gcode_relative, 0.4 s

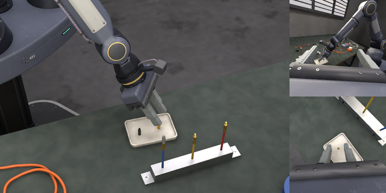R 561 -39 54, 48 15 -87, 30 -95 0, 33. L 413 244 358, 14 -99 -7, -98 -15 14, 110. Camera 988 -715 944, -40 57 -72, 82 57 0

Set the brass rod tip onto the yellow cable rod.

T1 G91 G1 X-0.6 Y-1.0 Z-1.9 A0.0 B0.0 C0.0 S27.4
